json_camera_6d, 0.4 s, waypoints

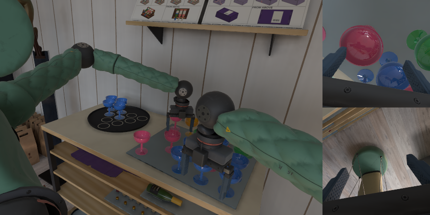R 111 199 540, -6 93 36, 72 29 -63, 110. L 93 109 1023, -6 93 36, 100 5 5, 108. Base. Camera 611, 6 -93 -37
{"right": {"position": [0.111, 0.199, 0.540], "rotation": [0.693, -0.223, 0.686, 0.718, 0.295, -0.630], "gripper": 0.110}, "left": {"position": [0.093, 0.109, 1.023], "rotation": [-0.025, -0.366, 0.930, 0.998, 0.050, 0.046], "gripper": 0.108}, "base": [0.000, 0.000, 0.000]}

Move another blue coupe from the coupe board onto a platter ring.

{"right": {"position": [0.111, 0.199, 0.539], "rotation": [0.693, -0.223, 0.686, 0.718, 0.294, -0.630], "gripper": 0.110}, "left": {"position": [0.153, 0.137, 0.968], "rotation": [0.008, -0.362, 0.932, 0.998, 0.061, 0.015], "gripper": 0.108}, "base": [0.000, 0.000, 0.000]}
